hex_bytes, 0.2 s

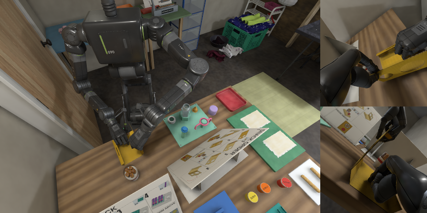R -230 819 317, 31 80 -51, 51 -59 -63, 0, tips 21 44 80, 20 46 124, 6 43 75, -10 40 67, -22 38 60. L -137 712 274, -1 100 -1, 79 1 62, 0, tips 15 -39 124, 24 -49 125, 9 -51 124, -10 -42 56, -22 -42 51. Base. Camera 830, -3 81 58, 100 4 0

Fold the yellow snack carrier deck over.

800800800800800800FFF8008008008008008008008008008008008008008008008147757F1760809803FFF800800800800800800800800800800800800800800800800800800
